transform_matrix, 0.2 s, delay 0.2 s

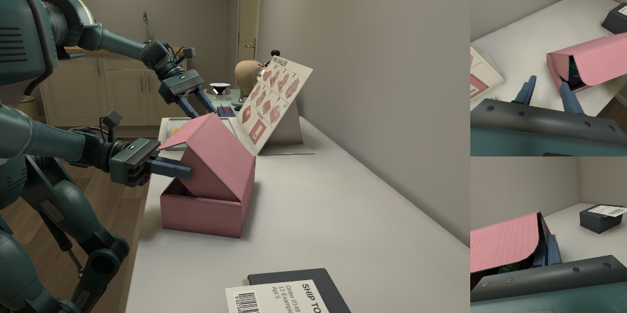R 503 -130 925, 99 -4 -11, -4 -100 -3, 2. L 472 137 959, 70 -26 -66, -48 -86 -18, 49. Base. Camera 667 -641 1179, -13 91 -39, 99 16 3
right matrix: 0.105 -0.040 0.994 0.503 -0.036 -0.999 -0.037 -0.130 0.994 -0.032 -0.106 0.925; gripper: 0.002
left matrix: 0.519 -0.485 0.704 0.472 -0.447 -0.856 -0.260 0.137 0.728 -0.180 -0.661 0.959; gripper: 0.049
base: 0.000 0.000 0.000

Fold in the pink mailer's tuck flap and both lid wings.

right matrix: 0.101 -0.041 0.994 0.503 -0.039 -0.999 -0.037 -0.131 0.994 -0.035 -0.103 0.925; gripper: 0.000
left matrix: 0.518 -0.800 0.302 0.483 -0.760 -0.593 -0.266 0.133 0.392 -0.092 -0.916 0.980; gripper: 0.069
